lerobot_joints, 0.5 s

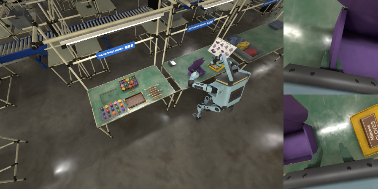R joints 95 42 -59 105 65 -101 54, 551 -226 963, 26 -1 -97, -1 -100 1, 50. L joints 92 29 -81 96 49 -80 68, 574 120 826, 38 0 -92, 1 -100 0, 9. Torso joints 416. Base. Camera -339 1530 2548, 48 -20 -85, -43 -90 -4
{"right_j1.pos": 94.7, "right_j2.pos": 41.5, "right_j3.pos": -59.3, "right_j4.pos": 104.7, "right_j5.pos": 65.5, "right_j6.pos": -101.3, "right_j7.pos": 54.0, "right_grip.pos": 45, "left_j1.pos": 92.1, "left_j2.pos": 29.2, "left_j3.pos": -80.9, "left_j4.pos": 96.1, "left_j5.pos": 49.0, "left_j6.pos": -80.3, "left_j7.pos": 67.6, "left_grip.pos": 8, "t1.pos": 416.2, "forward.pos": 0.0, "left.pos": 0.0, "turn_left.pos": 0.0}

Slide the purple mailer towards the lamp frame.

{"right_j1.pos": 94.6, "right_j2.pos": 41.8, "right_j3.pos": -59.2, "right_j4.pos": 105.3, "right_j5.pos": 65.6, "right_j6.pos": -101.4, "right_j7.pos": 54.3, "right_grip.pos": 45, "left_j1.pos": 92.1, "left_j2.pos": 29.4, "left_j3.pos": -80.8, "left_j4.pos": 96.9, "left_j5.pos": 48.9, "left_j6.pos": -80.4, "left_j7.pos": 68.0, "left_grip.pos": 1, "t1.pos": 416.3, "forward.pos": 123.1, "left.pos": 9.7, "turn_left.pos": -0.2}
